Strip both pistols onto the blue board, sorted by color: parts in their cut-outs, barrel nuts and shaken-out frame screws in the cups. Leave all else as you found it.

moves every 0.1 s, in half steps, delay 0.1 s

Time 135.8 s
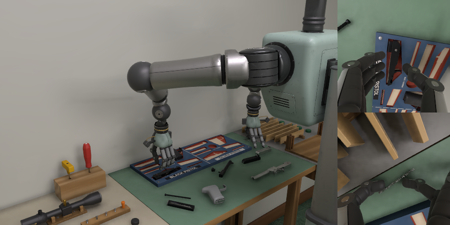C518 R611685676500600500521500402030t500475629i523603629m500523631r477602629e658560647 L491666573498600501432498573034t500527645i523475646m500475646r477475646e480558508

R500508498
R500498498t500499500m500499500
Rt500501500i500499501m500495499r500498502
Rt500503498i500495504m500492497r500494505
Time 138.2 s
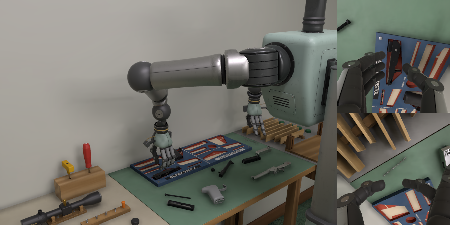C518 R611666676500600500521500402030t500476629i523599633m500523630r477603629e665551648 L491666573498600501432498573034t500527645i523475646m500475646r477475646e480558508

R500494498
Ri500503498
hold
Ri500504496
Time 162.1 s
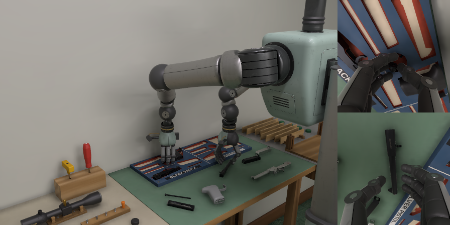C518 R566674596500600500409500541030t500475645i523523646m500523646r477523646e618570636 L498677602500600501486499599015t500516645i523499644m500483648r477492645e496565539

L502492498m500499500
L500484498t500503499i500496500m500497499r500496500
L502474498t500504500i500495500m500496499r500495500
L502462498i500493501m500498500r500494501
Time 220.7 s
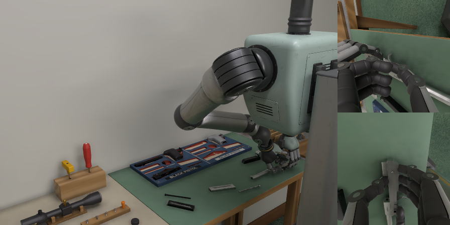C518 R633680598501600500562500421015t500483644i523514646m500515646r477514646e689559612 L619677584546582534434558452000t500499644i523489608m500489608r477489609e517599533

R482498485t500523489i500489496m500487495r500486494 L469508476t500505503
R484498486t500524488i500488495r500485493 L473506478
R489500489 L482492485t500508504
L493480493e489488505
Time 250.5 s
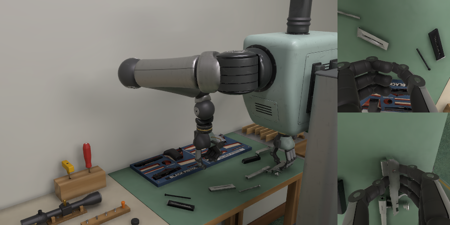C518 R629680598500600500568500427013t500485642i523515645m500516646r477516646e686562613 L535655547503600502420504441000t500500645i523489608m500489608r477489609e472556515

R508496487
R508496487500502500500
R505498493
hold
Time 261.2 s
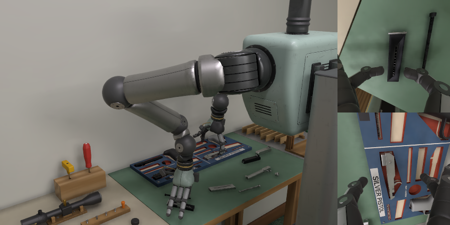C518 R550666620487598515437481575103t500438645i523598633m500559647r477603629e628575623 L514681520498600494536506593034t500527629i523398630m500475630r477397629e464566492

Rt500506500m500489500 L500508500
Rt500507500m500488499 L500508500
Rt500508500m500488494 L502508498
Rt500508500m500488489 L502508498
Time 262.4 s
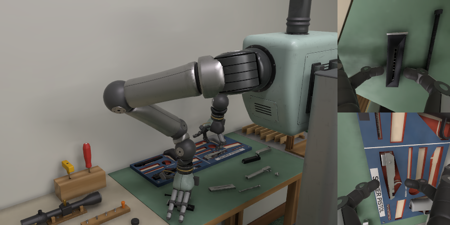C518 R550667621487598515437481575043t500466631i523598633m500526631r477603629e628575623 L514684520498600495535506593034t500527629i523398630m500475630r477397629e464569491

Rt500497504i500504497m500497499r500499501
Rt500500502i500502498m500491496r500497502
Rt500503500i500504496m500501500r500500499 Lt500498500i500499499m500502500
Rm500502501r500501499 L500494498t500495500m500505500
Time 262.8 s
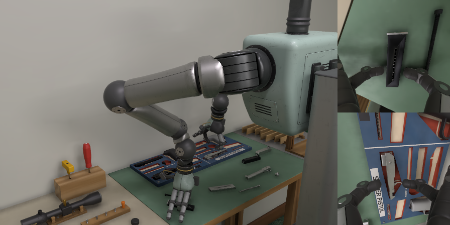C518 R550666620487598515437481575035t500468632i523600632m500521629r477601631e628575623 L514684520498600495535506593034t500527629i523398630m500475630r477397629e464569492

L500492498
Lm500505500
Rt500501499 Lt500497500m500505500
Lt500497500m500505500
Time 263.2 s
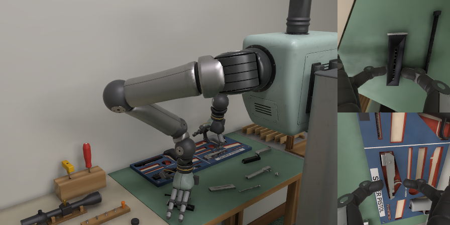C518 R550666620487598515437481575034t500473629i523602629m500524631r477603629e628575623 L514684520498600494535506593024t500523629i523399631m500480630r477397629e464568491

Lt500497500m500505500
Lt500501500m500501500
Lt500499498i500500499m500503498r500502502
Li500502502m500505497r500505505
L502498500t500496498i500503503m500506497r500506505
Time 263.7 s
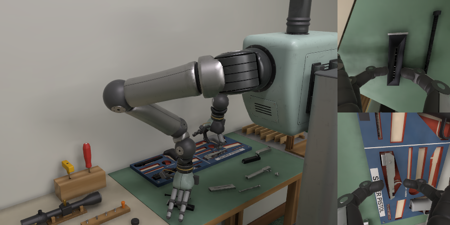C518 R550666620487598515437481575034t500473629i523602629m500525631r477603629e628575623 L514683520498600494535506593021t500522629i523400632m500483630r477397629e464568491

L502492500t500497499i500503502m500505499r500506505
L502488498i500503502r500505504
L502484498t500496499i500504503m500506498r500506505
L502478498t500495498i500507505m500508496r500506505
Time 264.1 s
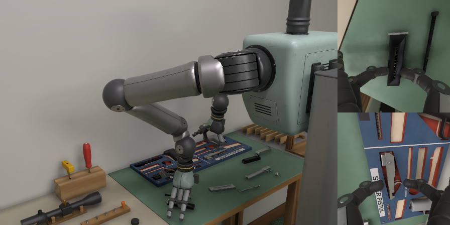C518 R550667620487598515437481575034t500473629i523602629m500525631r477603629e628575623 L514682520498600495535506593019t500521629i523404635m500484631r477404635e464568491

L500474498t500494498m500509496
L500474498i500507504
L500484498i500506504r500502501
Li500506503r500502501
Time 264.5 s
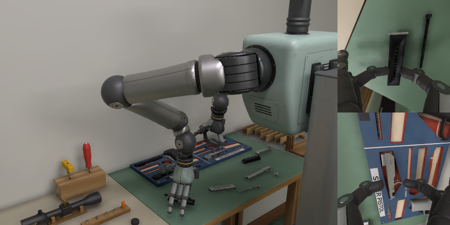C518 R550666620487598515437481575034t500473629i523602629m500525631r477603629e628575623 L514677520498600495535506593019t500521629i523412640m500484631r477409639e463565491

L502498498i500506503r500502501
Li500504502r500504502
R506498497 Li500504502r500505503
R519492494498500498500 L502490500i500504502r500505503
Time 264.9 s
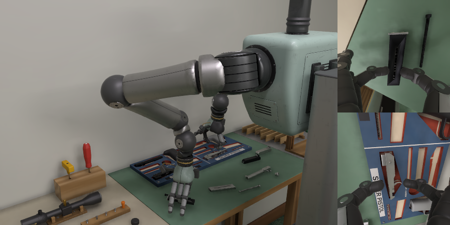C518 R550666620487598515437481575034t500473629i523602629m500525631r477603629e628575623 L514677520498600495535506593019t500521629i523418643m500484631r477413641e463565491

R540484491495500495500 L503478504500498500500r500505503
R575470484491500493500e544460516 L507464525500492500500
R608460476487500490500e562430522 L509454554500484502500
R622454474485500488500e570418519 L516458593499474504500
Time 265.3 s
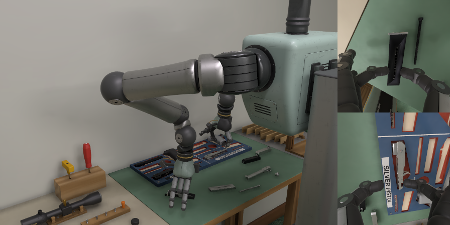C518 R562662617492599510436487576034t500473629i523602629m500525631r477603629e634571625 L515671524499600495531506595019t500521629i523421645m500484631r477418644e463562492

R616458475485500488500e567426511 L520468624499464504500
R587468483489500491500e550452503 L522478640500460502500
R552482489493500493500e530476500 L520486640500460502500
R521492493 L517494633499460504500
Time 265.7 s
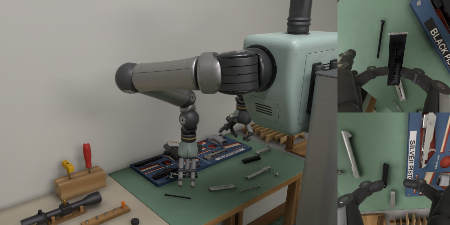C518 R582655613498600502435497576034t500473629i523602629m500525631r477603629e649556628 L518666547498600494509506599019t500521629i523421645m500484631r477418644e470559511

R505496495498502498500 L518498638501458504500
L518504636501460504500
L517510631501462504500
L516516623503464504500e602504582
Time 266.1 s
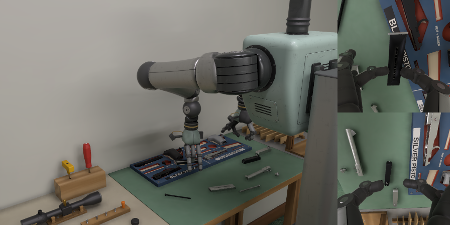C518 R585654612500600500436500577034t500473629i523602629m500525631r477603629e650555628 L523666581497600491474508596019t500521629i523421645m500484631r477418644e486561531

L515520617503466504500e619494580
R501498496 L507526598503472504500
L504536573503478504500
L500536542504486503500
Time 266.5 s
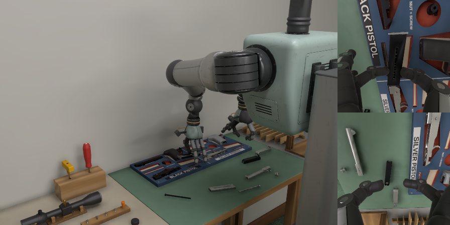C518 R585654613500600500436500577034t500473629i523602629m500525631r477603629e650555628 L526672605497600491452507588019t500521629i523421645m500484631r477418644e510563547

L498524516
L494512499
L497504496
hold
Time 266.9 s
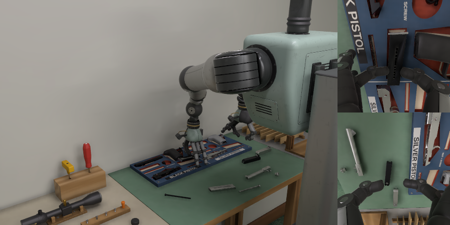C518 R585654612500600500436500577034t500473629i523602629m500525631r477603629e650555628 L526677609497600492448505586019t500521629i523421645m500484631r477418644e522569550

hold
hold
hold
hold
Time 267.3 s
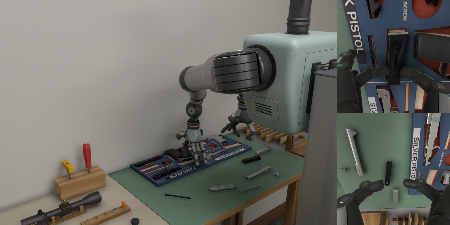C518 R585654612500600500436500577034t500473629i523602629m500525631r477603629e650555628 L526677609496600492449505586019t500521629i523421645m500484631r477418644e522569550

R499498496 L497498490
hold
R499498496
hold
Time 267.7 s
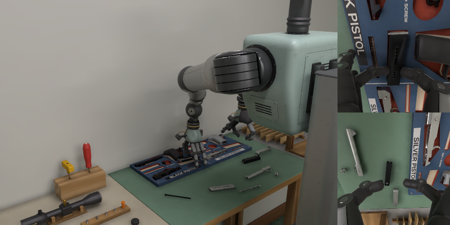C518 R585654612500600500436500577034t500473629i523602629m500525631r477603629e650555628 L526678608496600492449505586019t500521629i523421645m500484631r477418644e521569550

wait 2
L501500494
L499504492
L499508492
L499508494
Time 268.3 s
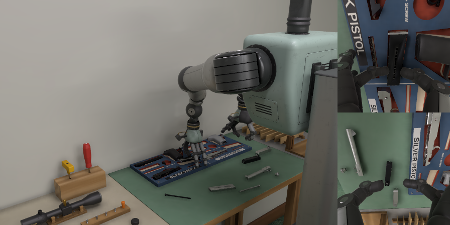C518 R585654612500600500436500577034t500473629i523602629m500525631r477603629e650555628 L526678608496600492449505586019t500521629i523421645m500484631r477418644e521570550

L501508494
L501506496
L501496496
hold
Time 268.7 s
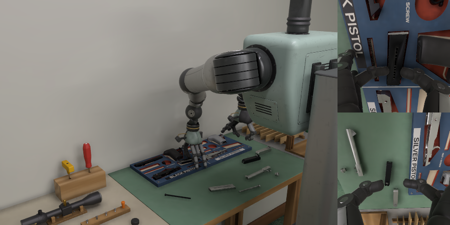C518 R585654612500600500436500577034t500473629i523602629m500525631r477603629e650555628 L526680608497600491449506586019t500521629i523420644m500484631r477418644e522571550

hold
hold
hold
hold
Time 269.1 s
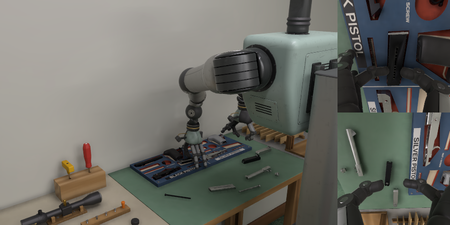C518 R585654612500600500436500577034t500473629i523602629m500525631r477603629e650555628 L526680608496600492449505586019t500521629i523421645m500484631r477418644e522571550

L501496496t500496498m500506497
L501494496500498500500t500499499m500502499
L501494496t500501500i500499500m500499500
Li500499500
L501494494t500502500m500498500
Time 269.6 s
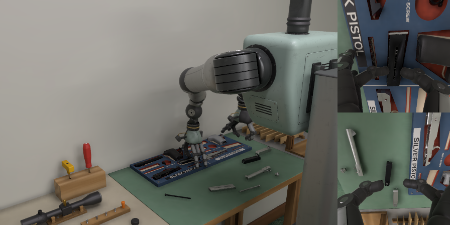C518 R585654612500600500436500577034t500473629i523602629m500525631r477603629e650555628 L526679608497600491448505585019t500521629i523420645m500484631r477418644e522570550

L501490494t500503500i500492495m500495500r500492495
L501482494t500506500i500485491m500492500r500488493
L501474494t500504500i500484489r500488492
L499464496i500487491r500489492
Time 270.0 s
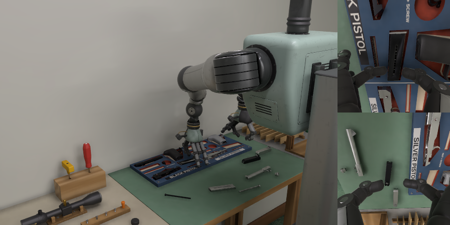C518 R585654612500600500436500577034t500473629i523602629m500525631r477603629e650555628 L526677608496600492448505585028t500525629i523410639m500479631r477410639e520569550

L499456496i500491493r500492494
L501464494i500493494r500491493
L499478494
L501490496
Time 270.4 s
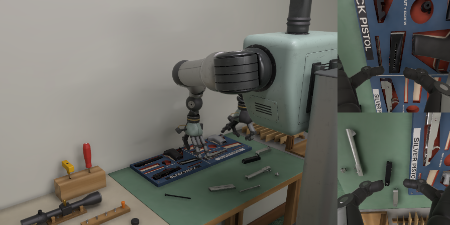C518 R585654612500600500436500577034t500473629i523602629m500525631r477603629e650555628 L526669608496600492448505585033t500526629i523399631m500476631r477400631e515564549

L501494496i500496496
Li500496496r500499499
Li500496496
R499498496500498500500 L497498494t500498500m500502500
